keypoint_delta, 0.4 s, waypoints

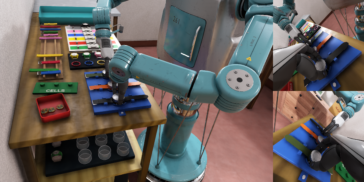R -74 461 785, -1 100 0, 25 1 -97, 38, tips 16 20 124, 24 73 125, 6 74 125. L -15 462 615, 0 100 0, 25 0 -97, 38, tips 15 -20 124, 23 -73 125, 6 -73 125. Base. Camera 1297, 6 57 82, 99 -11 0

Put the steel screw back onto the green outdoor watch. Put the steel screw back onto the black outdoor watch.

R499499501531500481470500514t500504500i500498500m500498500 L500499500469501517530500485t500496500i500502500m500502500
